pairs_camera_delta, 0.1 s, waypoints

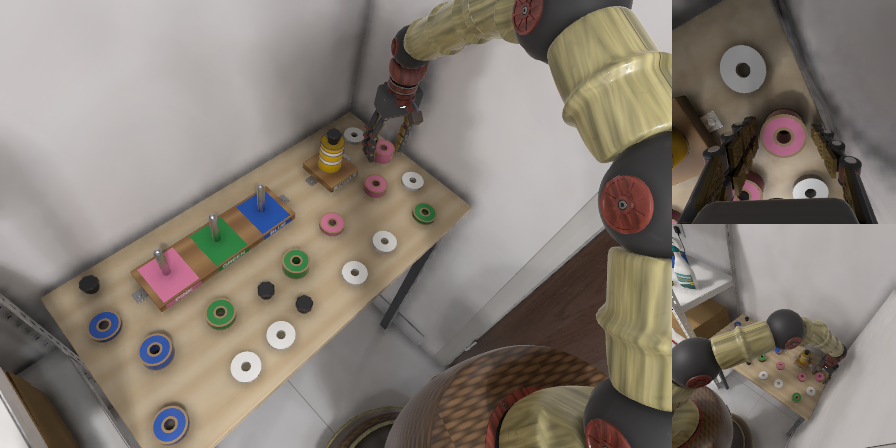R 118 -188 1070, -12 56 82, 92 -24 30, 68. Base. Camera 793, 12 -55 -82

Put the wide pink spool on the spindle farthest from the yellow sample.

position x=+0 y=+1 z=+2 rotation rx=+0.6 ry=+0.1 rz=-0.1 | base forward=+0 left=+0 turn_left=+0.0
